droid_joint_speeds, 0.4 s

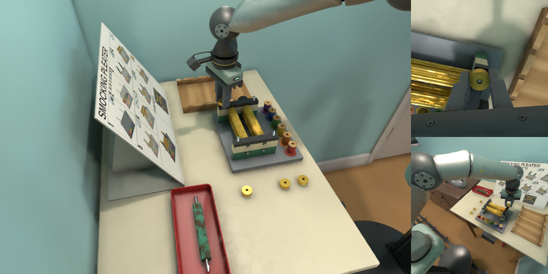R joints 39 47 9 70 -7 64 -48, 572 -359 97, 0 0 -100, 31 -95 0, 24. Torso joints 458. Camera 761 275 612, -15 -69 -71, -98 22 -1

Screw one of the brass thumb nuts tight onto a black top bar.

[-0.28, -0.02, -0.50, 0.02, 0.40, -0.02, 2.01, 1.00, 0.000]
